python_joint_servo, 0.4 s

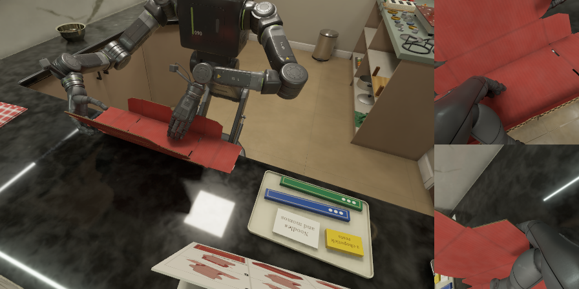R joints 52 26 -25 69 76 -68 73, 638 -138 130, 2 98 -21, 74 -16 -65, 70, tips 15 5 124, 21 90 125, 4 89 125, -13 89 122, -27 90 109. L joints 69 36 -79 113 47 -72 84, 451 40 31, -15 -31 -94, -99 1 16, 96, tips 16 8 123, 21 -106 124, 4 -107 125, -13 -108 121, -28 -104 102. Torso joints 290. Base. Camera 1055 417 621, -67 -23 -71, -37 93 4
right.servo_j([0.914, 0.459, -0.432, 1.204, 1.335, -1.188, 1.282])
right.gripper.move(0.070)
right.move_thumb(0.015, 0.005, 0.124)
right.move_index(0.021, 0.090, 0.125)
right.move_middle(0.004, 0.089, 0.125)
right.move_ring(-0.013, 0.089, 0.122)
right.move_little(-0.027, 0.090, 0.109)
left.servo_j([1.197, 0.633, -1.382, 1.964, 0.822, -1.251, 1.461])
left.gripper.move(0.096)
left.move_thumb(0.016, 0.008, 0.123)
left.move_index(0.021, -0.106, 0.124)
left.move_middle(0.004, -0.107, 0.125)
left.move_ring(-0.013, -0.108, 0.121)
left.move_little(-0.028, -0.104, 0.102)
torso.move(0.290)
base.move(0.000, 0.000, 0.000)

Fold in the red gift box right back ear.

right.servo_j([0.916, 0.486, -0.463, 1.238, 1.286, -1.194, 1.258])
right.gripper.move(0.059)
right.move_thumb(0.015, 0.011, 0.124)
right.move_index(0.021, 0.085, 0.125)
right.move_middle(0.004, 0.084, 0.125)
right.move_ring(-0.013, 0.080, 0.122)
right.move_little(-0.027, 0.086, 0.109)
left.servo_j([1.185, 0.629, -1.385, 1.926, 0.871, -1.235, 1.436])
left.move_thumb(0.016, 0.007, 0.123)
left.move_middle(0.004, -0.106, 0.125)
left.move_ring(-0.020, -0.115, 0.120)
